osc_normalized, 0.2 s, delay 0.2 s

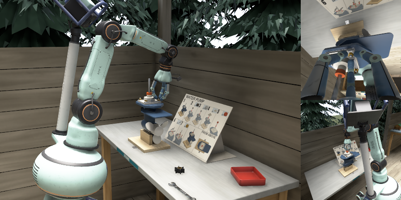R 381 52 1002, -14 15 -98, -72 -69 0, 19, tips 0 -17 147, 15 9 147, -14 8 147. Base. Camera -430 -1376 1313, 46 87 -20, 88 -47 0

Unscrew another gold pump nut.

[-0.002, 0.002, -0.007, -0.025, 0.000, -0.062, 0.74, 0.000, 0.000, 0.000, 0.000, 0.000, 0.000, -0.007, 0.000, -0.001, 0.000, 0.000, 0.000]
